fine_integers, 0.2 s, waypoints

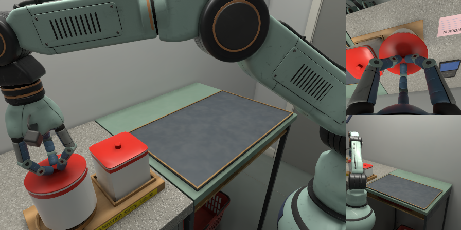R 391 494 1095, -3 -2 -100, 68 73 -3, 9, tips 0 -13 145, 11 6 145, -10 6 145. Base. Camera -35 542 1393, 66 -59 -48, -68 -74 -3
39132,49379,109532,-11502,-29021,432,903,0,-1294,14541,1118,580,14528,-1036,608,14498,0,0,0

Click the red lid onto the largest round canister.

39108,49268,109730,-11494,-29047,417,1207,0,720,13336,-1470,-848,12603,1462,-841,12623,8,-33,0
